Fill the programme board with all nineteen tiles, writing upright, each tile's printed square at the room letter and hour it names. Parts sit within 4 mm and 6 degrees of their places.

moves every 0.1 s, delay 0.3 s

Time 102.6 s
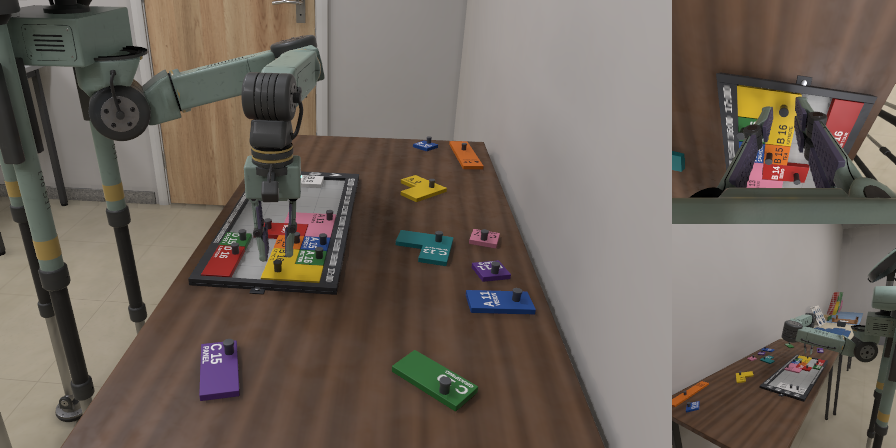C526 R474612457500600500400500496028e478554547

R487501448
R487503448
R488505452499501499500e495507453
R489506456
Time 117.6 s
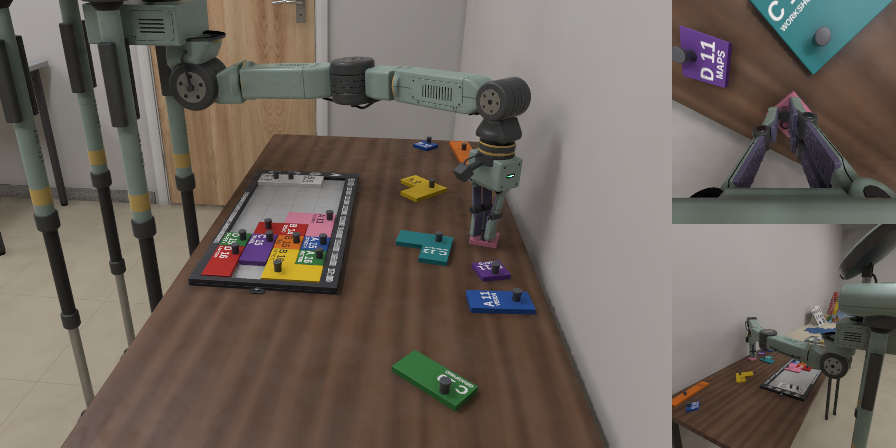C526 R570621493500600500453500588013e507566558

R500481500
R499478500
R493481498500496500500
R484486495500491500500
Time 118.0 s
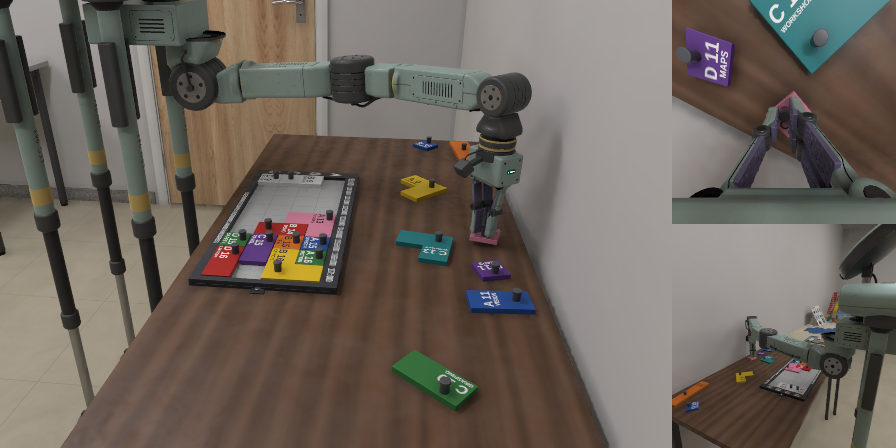C526 R570617493501600500453501588012e507564558

R467490490500484501500
R453493486500477501500
R447497485500474501500
R444499483500472501500
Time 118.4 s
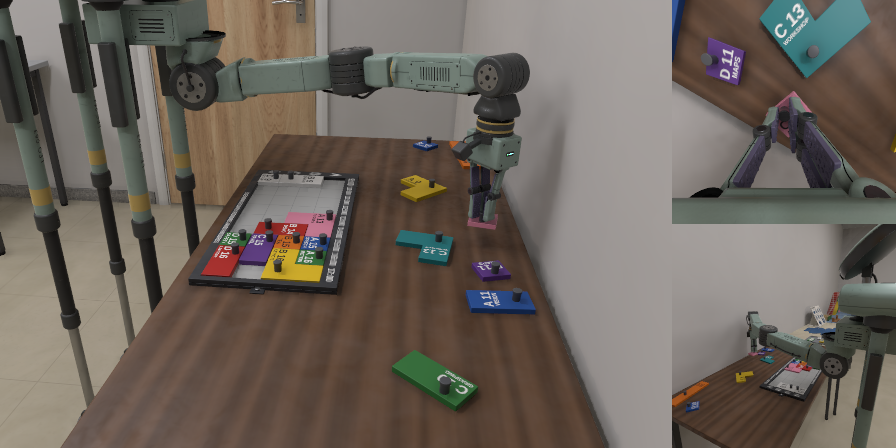C526 R566610492501600500447501585012e507561560

R444500483500471501500
R445500483500472501500
R445500483500472502500
R443500483500472502500
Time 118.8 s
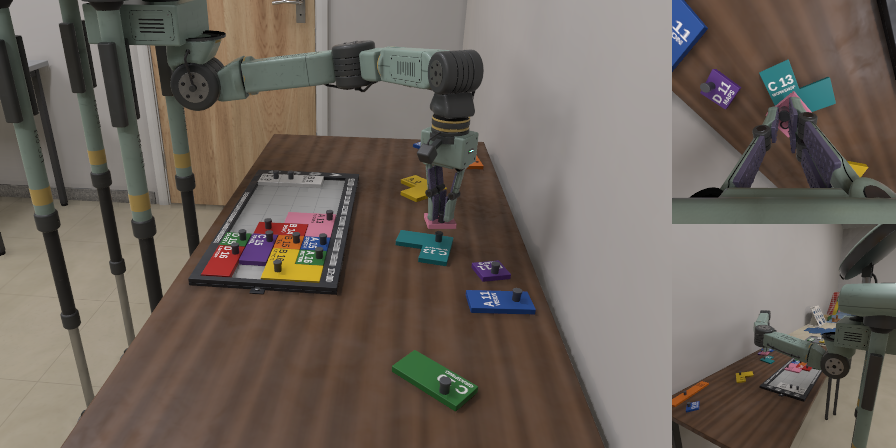C526 R544608485501600500420501559012e508559568

R444500483500472501500
R445500483500472501500
R446500483500472501500e496497483
R445500483500472501500e495497480
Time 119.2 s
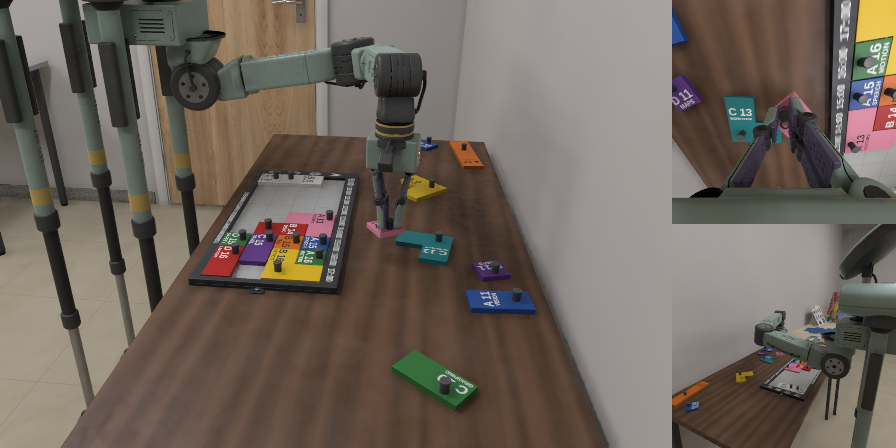C526 R517608477501600500401501515012e507557566

R445501483500472501500e493495477
R445502483500472500500e492495476
R448503484500474500500e491495475
R453504486500476501500
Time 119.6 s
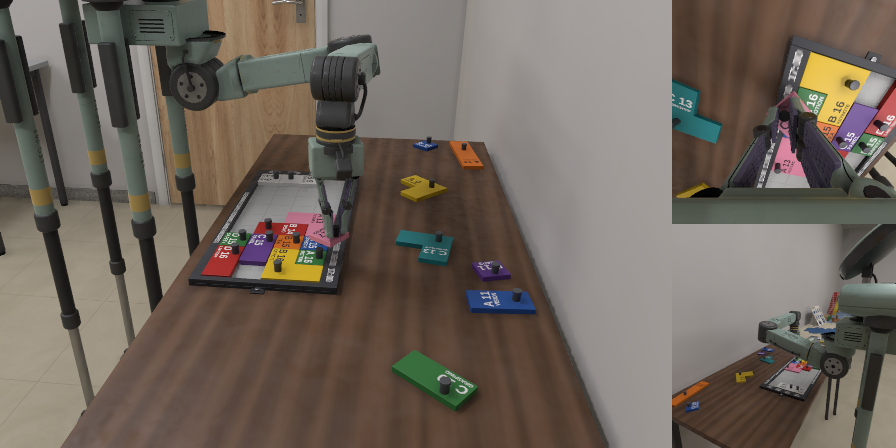C526 R493608470500600500404500473012e505554558

R462504488500480501500
R474503492500486500500
R486502496500493501500
R494501498500497501500
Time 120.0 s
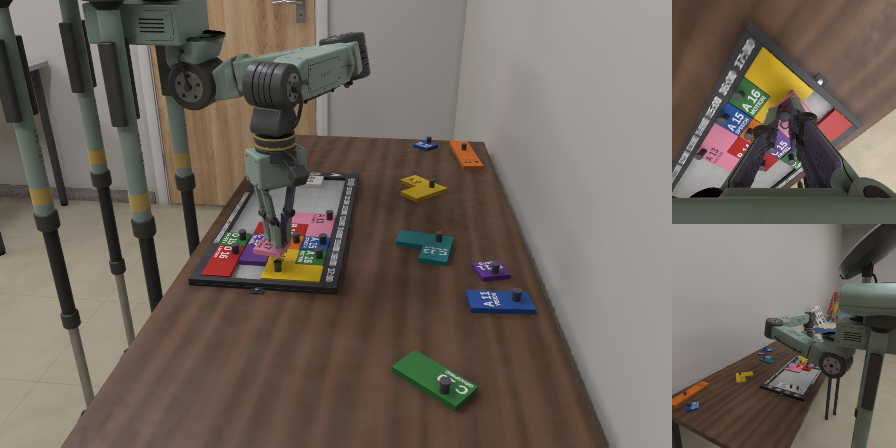C526 R473610464500600500418500442012e502553549

hold
R500500500
R500500500
hold
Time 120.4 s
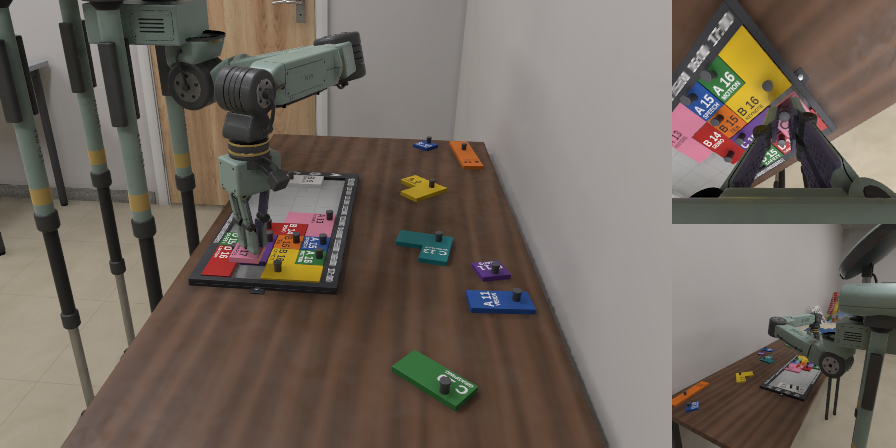C526 R465611461500600500427500431012e500552545

hold
R500506501497499503500
R501512501495499505500
R501514502496499504500
R500513501
R500512500
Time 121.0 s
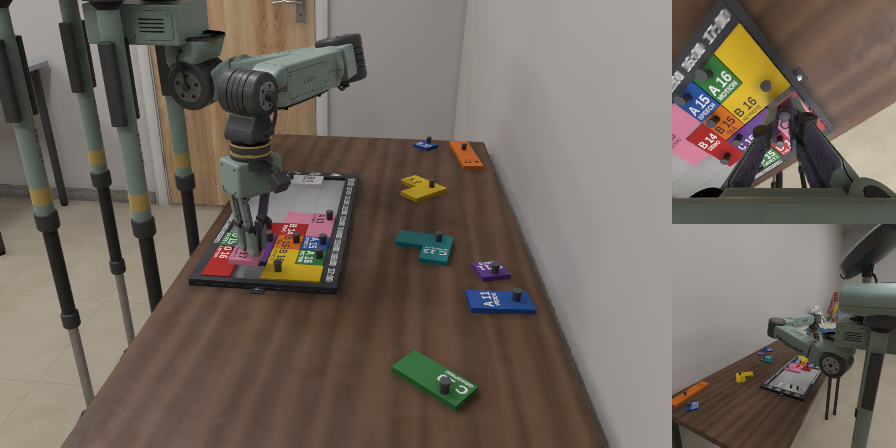C526 R465612462497600497428496431012e501553546

R500509500
R500506500
R500504499
R500502499
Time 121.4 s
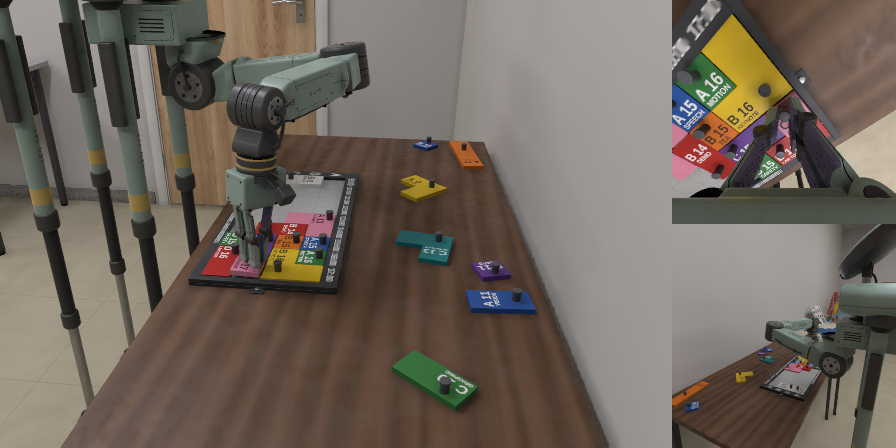C526 R465618462495600495428493431012e503558549

R500503500
hold
hold
hold
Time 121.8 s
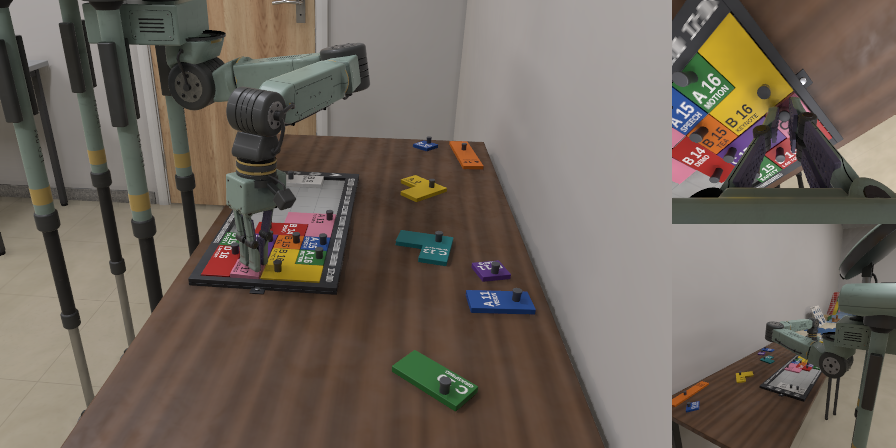C526 R465619462495600495428493431012e503558548

R501502500
R502502500
hold
hold
hold
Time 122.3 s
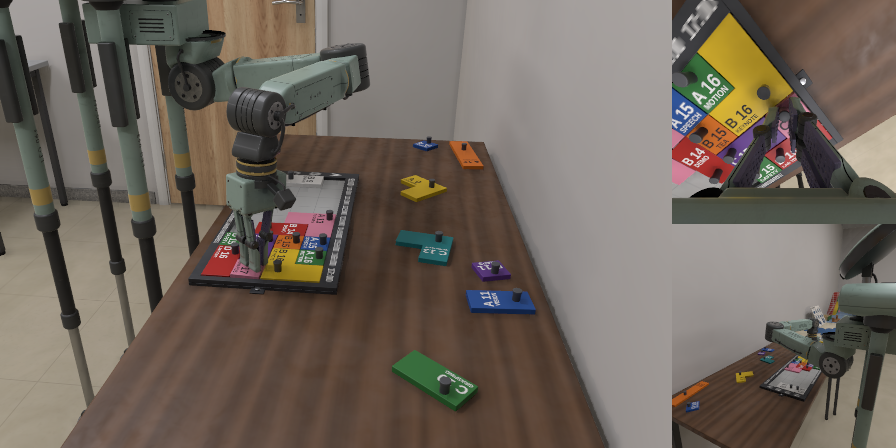C526 R466619462495600495428493431012e503558548

hold
hold
hold
R501502501500500500516
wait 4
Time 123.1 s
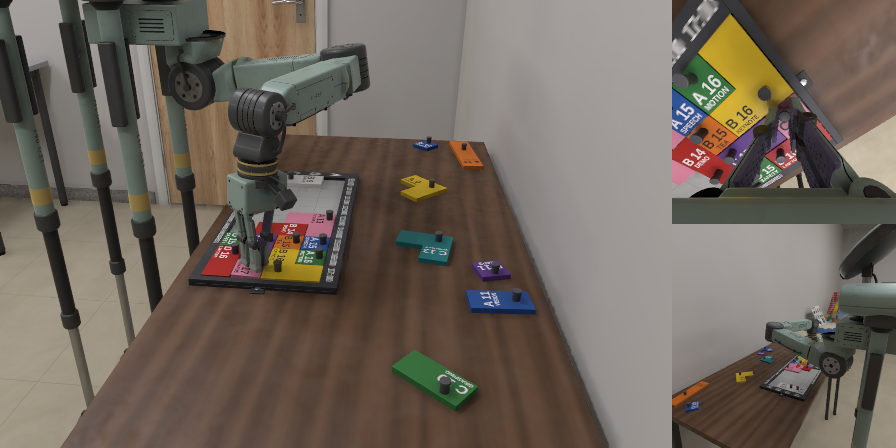C526 R466619462495600495428493431012e503558549

hold
R500497499
R500492500
R500488500
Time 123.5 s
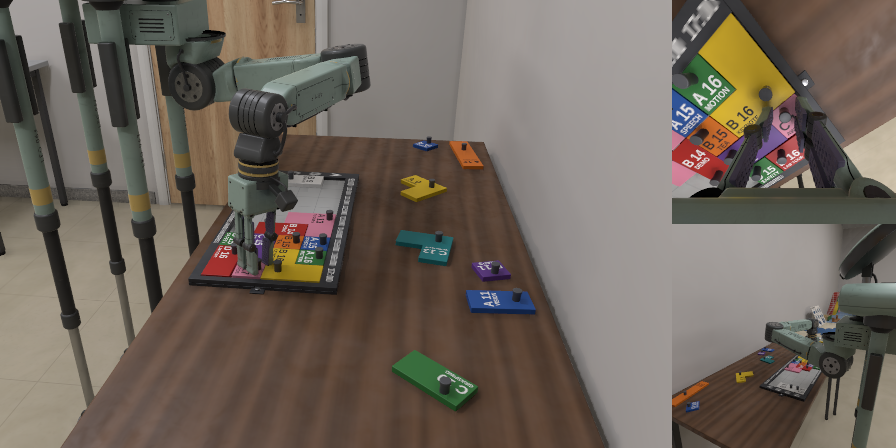C526 R466620462495600495428493431028e503558549

R500485500
R503484501500502500500
R509487504500504500500
R522492508500507499500
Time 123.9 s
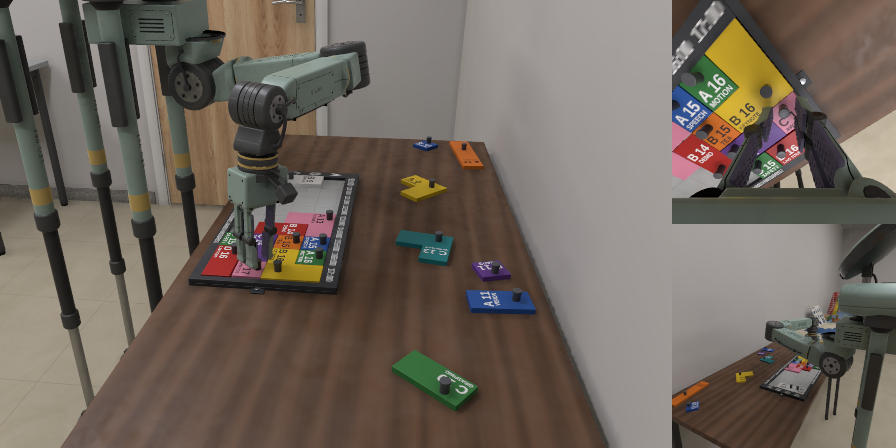C526 R466616462495600495428493430028e503557549

R536494513500513498500
R545496516500517498500
R548499517500517499500
R549501518500518499500
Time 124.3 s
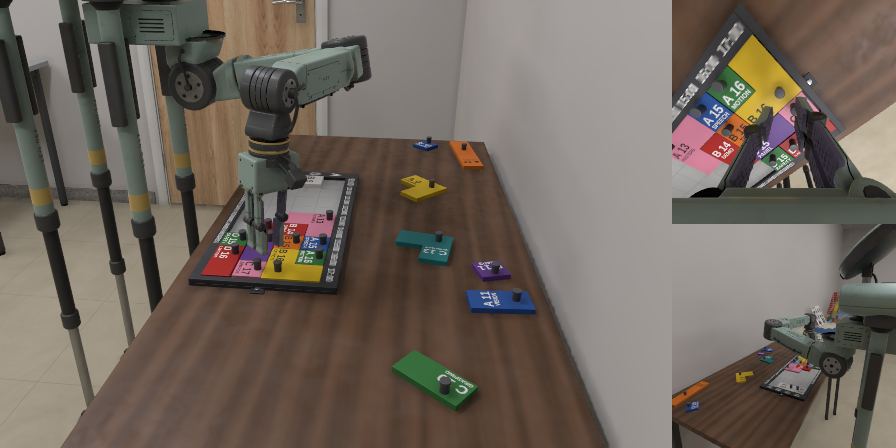C526 R475611465496600495420494440028e504555554

R548501518500518498500
R549500518501518498500
R547500517501518498500
R547500517500518498500
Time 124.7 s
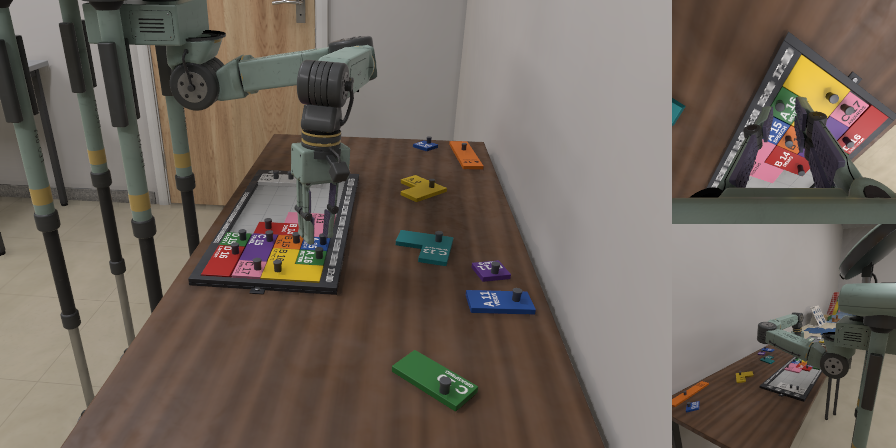C526 R494610472496600496408495460028e507556563

R548500517500518498500
R548501518501518498500
R548503518501518498500
R547504517500517498500
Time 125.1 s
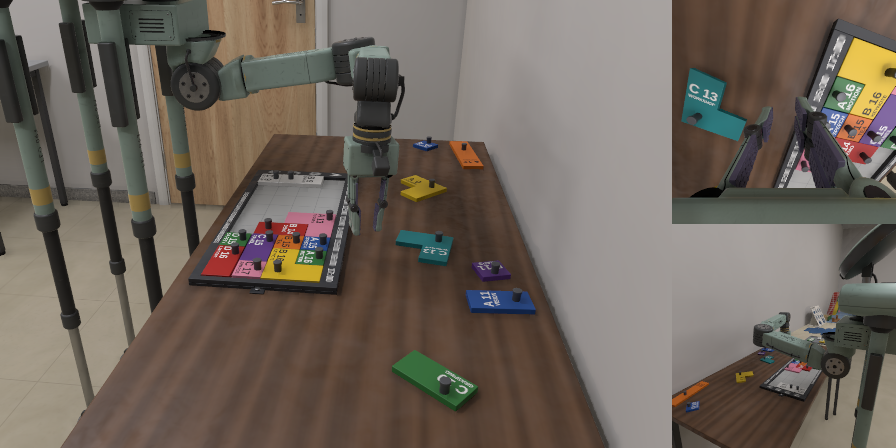C526 R515610480497600497401497487028e508558570

R545505516500516498500
R538505513501514498500
R529505510501511499500
R517504506500507499500
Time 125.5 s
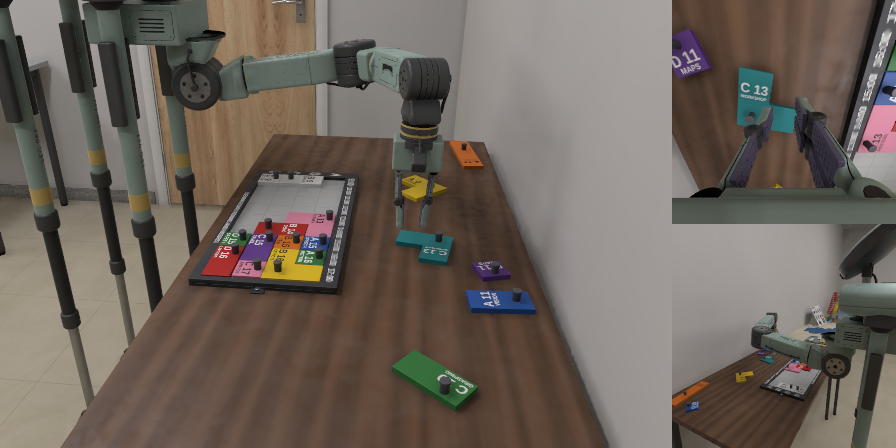C526 R536612487499600499401499513028e509560574

R508503503
R503501501500501499500
hold
hold
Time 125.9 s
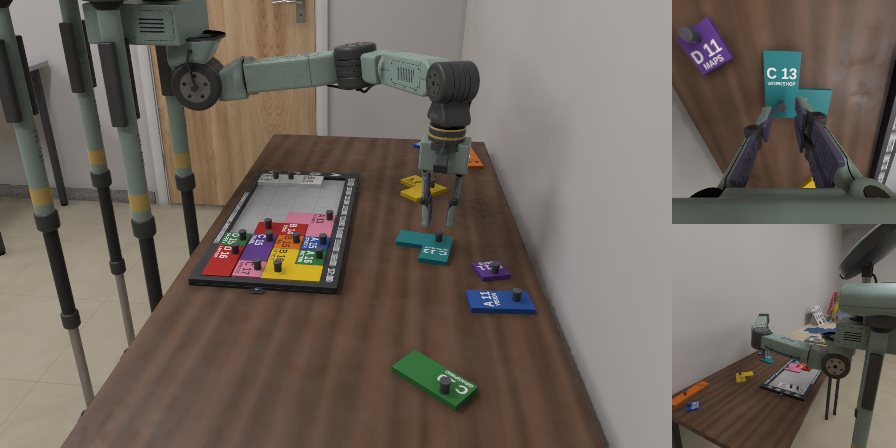C526 R547613491500600499404500527028e509561573

hold
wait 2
R500505499
R501510498
R501514499
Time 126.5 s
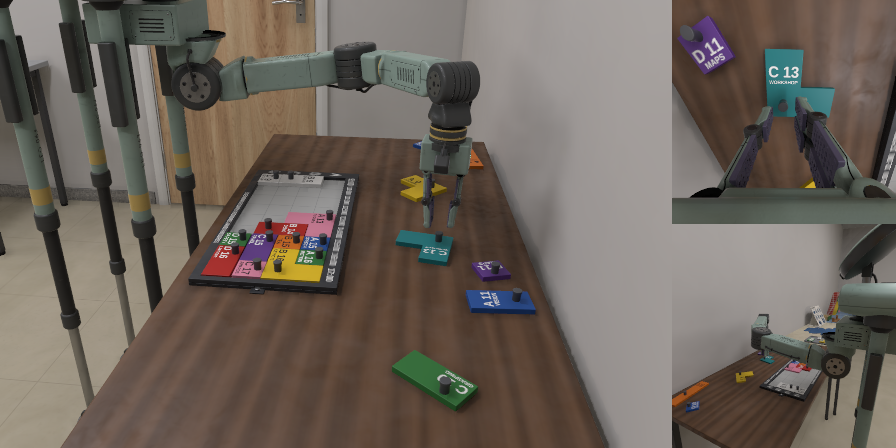C526 R547614492500600500404500527028e509561573

R501514499
R501511500
R500507500
hold
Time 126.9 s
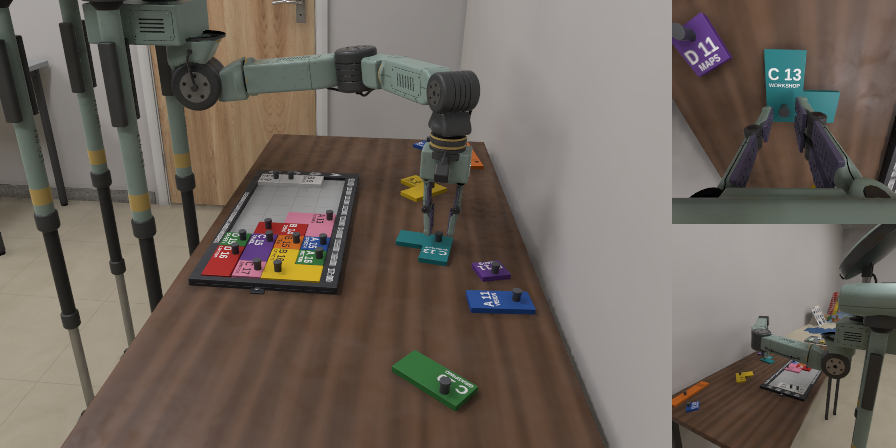C526 R548618491500600500404500527028e509563573

R500501500
hold
hold
R500500500500500500472
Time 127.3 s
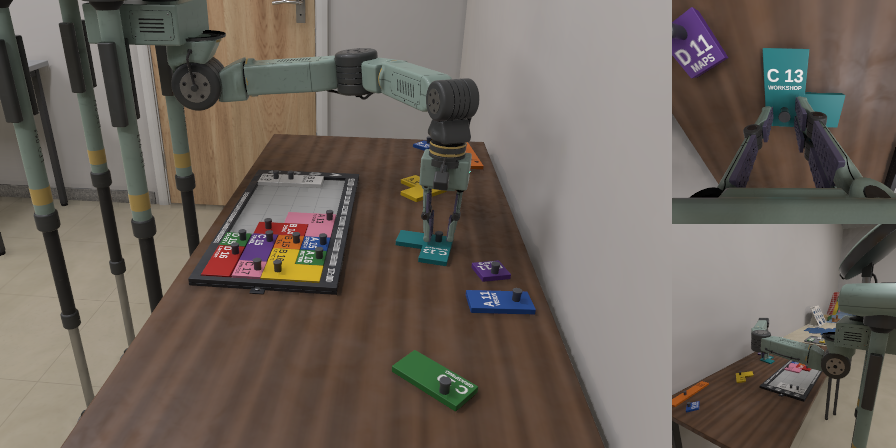C526 R548621491500600500404500527028e509564573

hold
hold
hold
hold
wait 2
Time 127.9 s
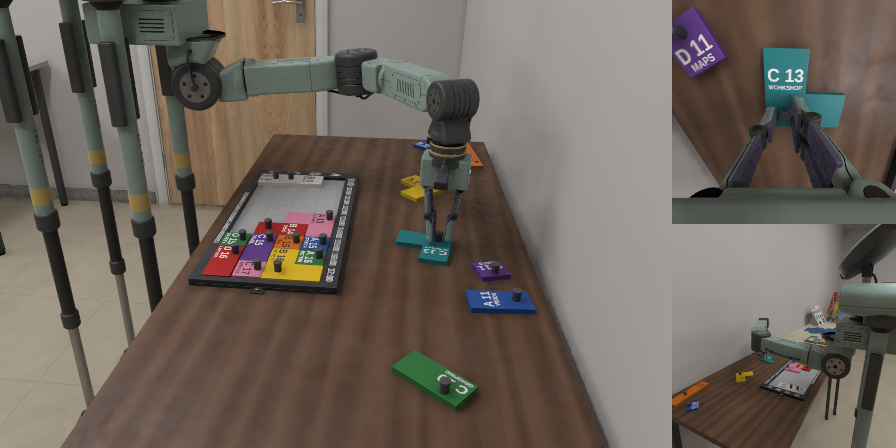C526 R548621491500600500404500527016e509565573

hold
R500499500
R500493500
R500486500
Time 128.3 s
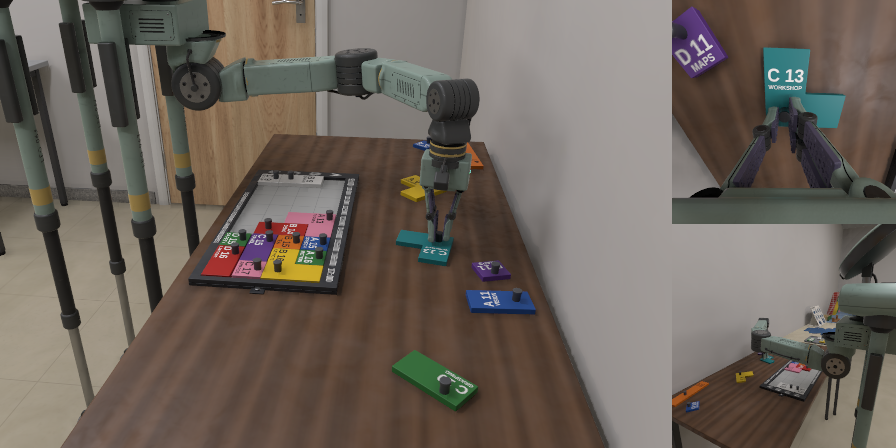C526 R548621491500600500404500527012e509565573

R500481500
R498479500
R492480501500496500500e499494504
R483485504500491500500
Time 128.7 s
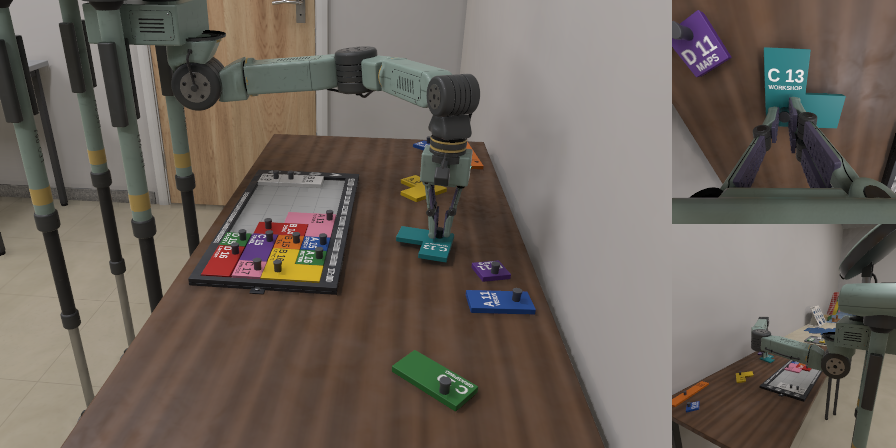C526 R548617491500600499404501527012e509562573

R468490509500482501500
R454493513500474501500
R447497515501471501500
R444499515501470501500
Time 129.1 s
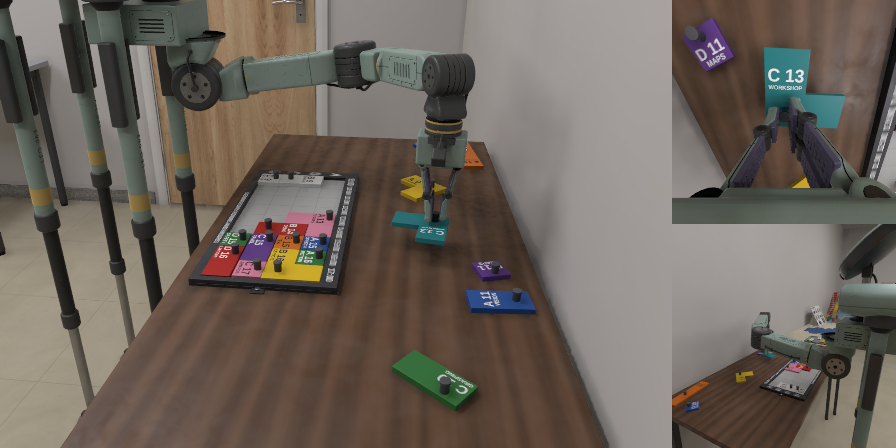C526 R544610492501600499402501521012e509560575

R444500514500470502500
R444500515500469502500
R443500515500468501500
R443500515501469501500
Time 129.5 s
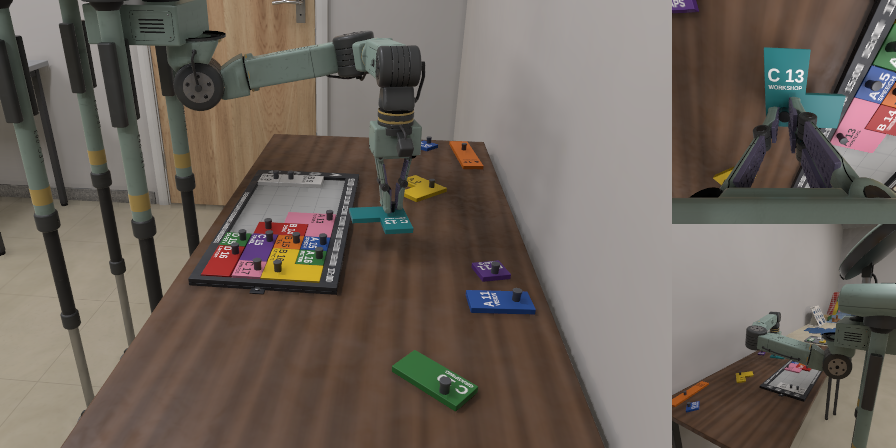C526 R522608498501600500402501480012e509557587

R443499515501469502500e496488507
R445500515500469502500e496489506
R444501514500469501500e496486502
R444502514500470501500
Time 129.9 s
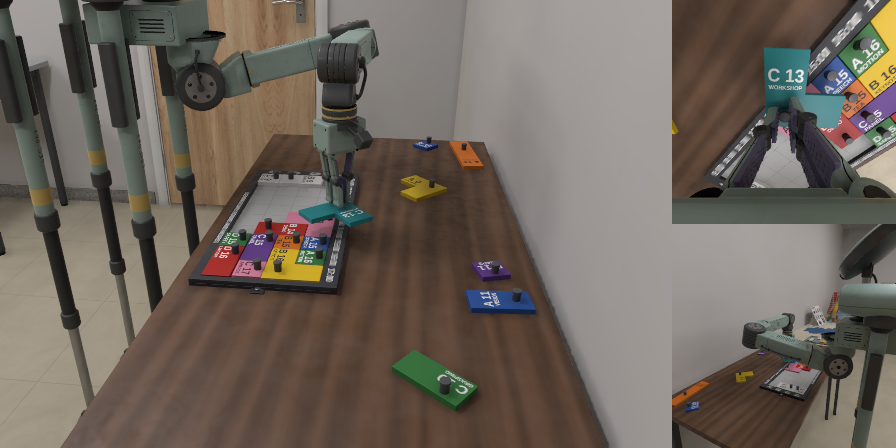C526 R494608505501600500425501433012e506550595

R446503514500471501500
R452504513500474502500e498492492
R461504509500479502500e503505488
R473503506501485501500e504505489
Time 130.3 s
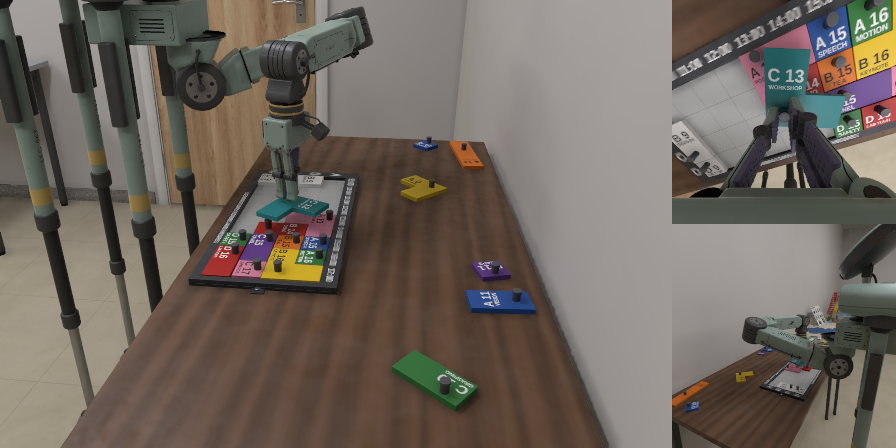C526 R470609511501600500463500407012e504543595

R485502504501491501500
R493501502
R498500500500499500500
hold
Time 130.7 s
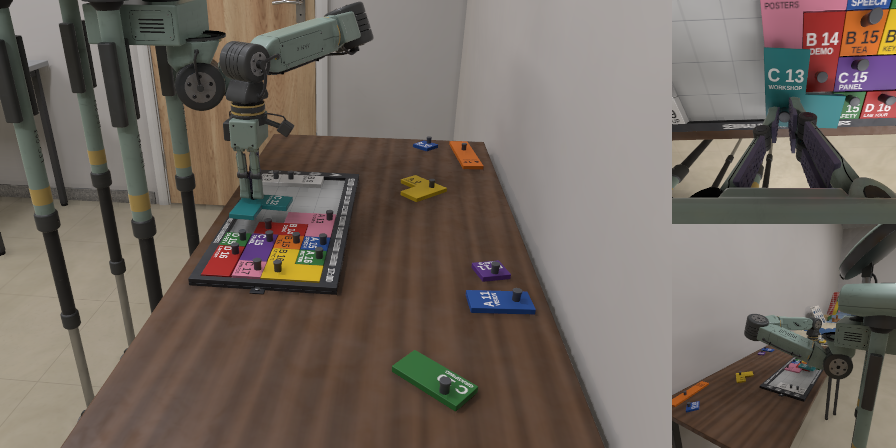C526 R455610515500600500490500400012e505543590

hold
hold
hold
R501506499500499500500
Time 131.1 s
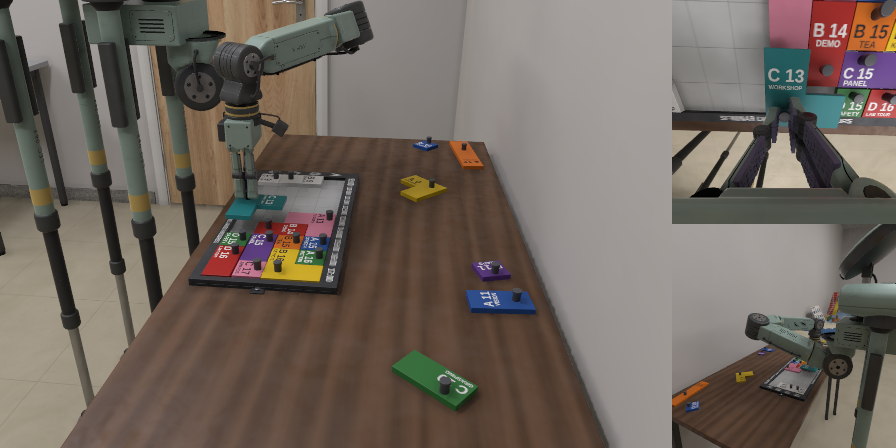C526 R454611515500600500492500400012e505543590

R501511498500498500500
R500513499
R500512500499500500500
R500511500
R500509500
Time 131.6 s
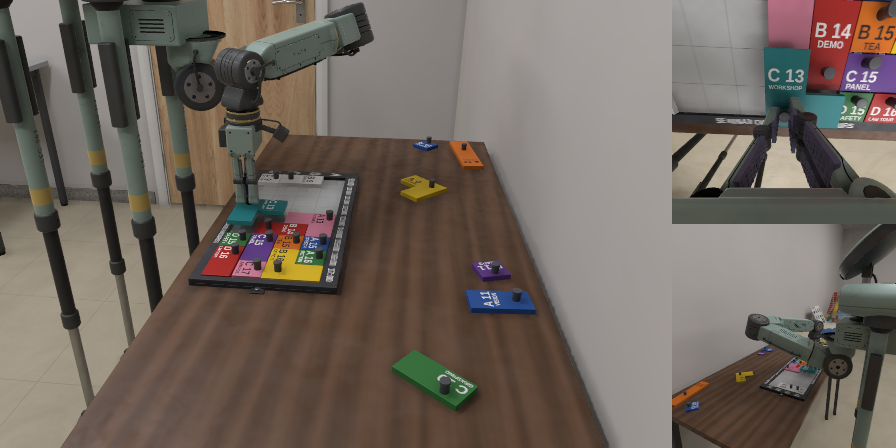C526 R455615515500600501494501400012e505544589

R499505499
R500503498
R500502498
R500502499
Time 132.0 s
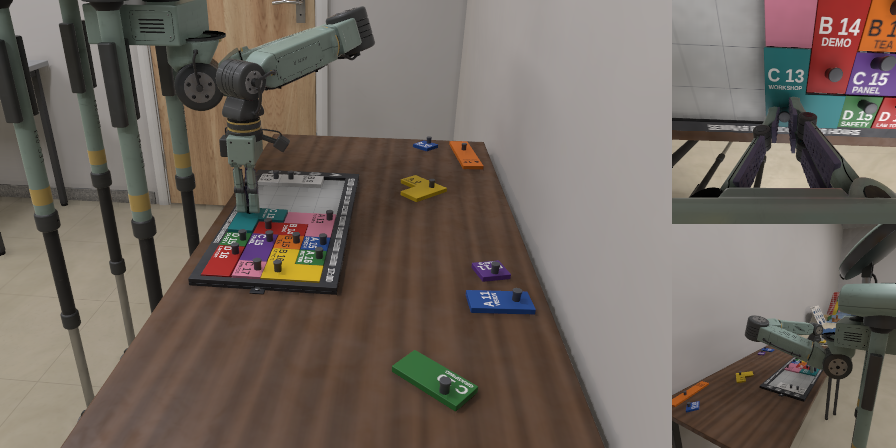C526 R455618515500600500494500400012e506546588

hold
hold
hold
hold
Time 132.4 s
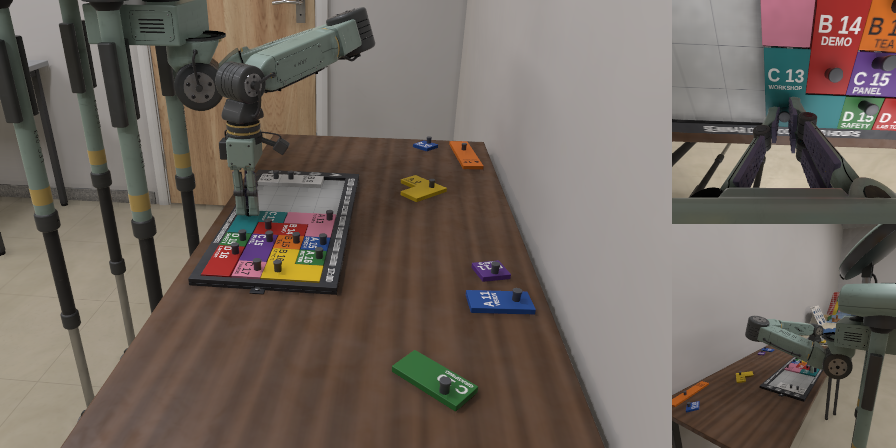C526 R455619514500600500494500400012e506546588

R500500500500500500516
hold
hold
hold
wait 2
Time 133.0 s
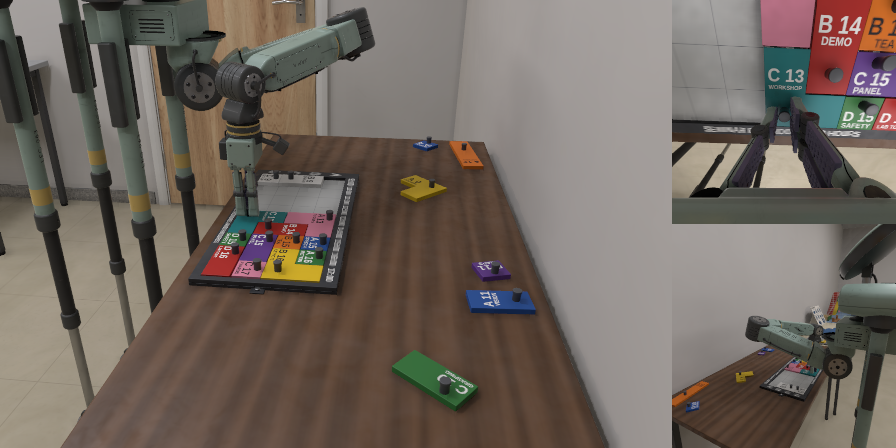C526 R455619514500600500494500400023e506546588

R500498500
R500493500
R500488500
R500485500
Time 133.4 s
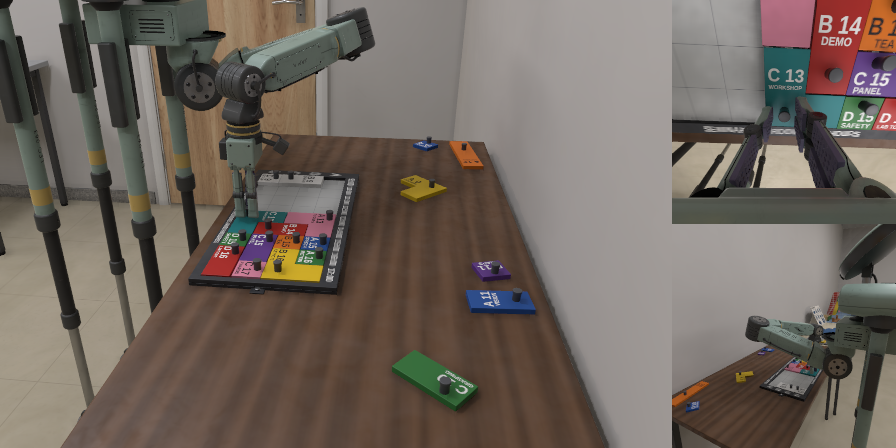C526 R455619514500600500494500400028e506546588

R503486503500501500500
R509488508500504500500
R521492517500509500500e499511531
R534495528500515500500e497521550
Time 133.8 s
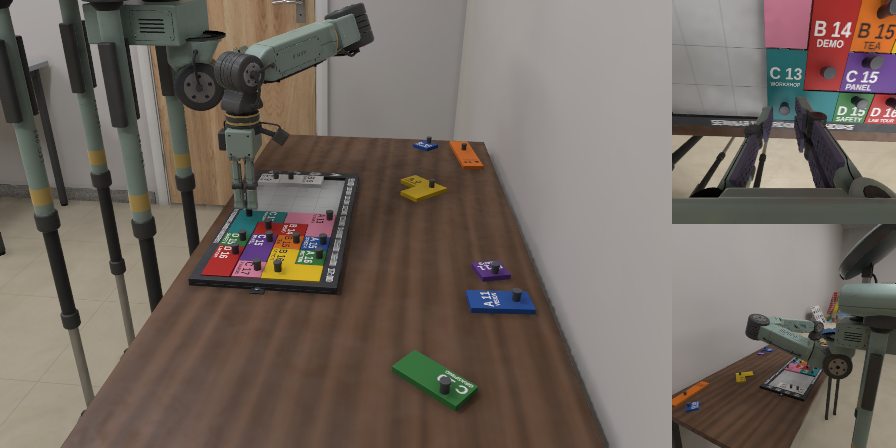C526 R455613515500600500493500400028e505543590

R543498536500519500500
R547499540500521500500
R547500540501522500500
R547501540501522499500
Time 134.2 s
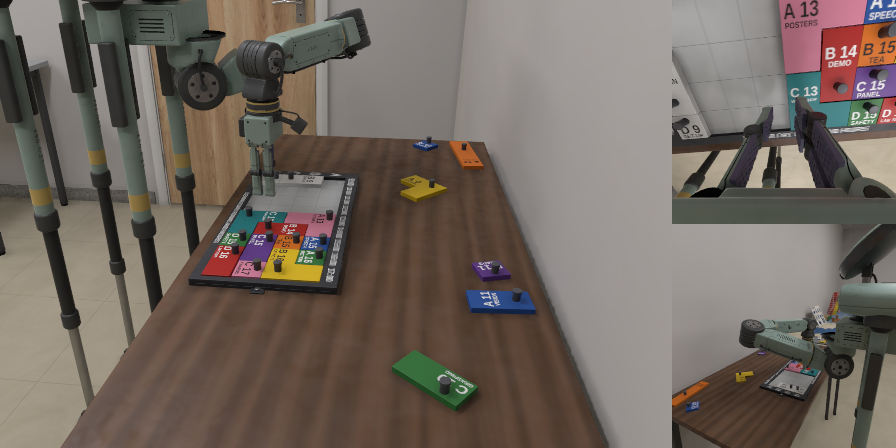C526 R469610526500600499473499404028e503551610

R548501541501522499500
R547501540501521500500e474511540
R547501539500521499500e472501535
R548500540500521499500
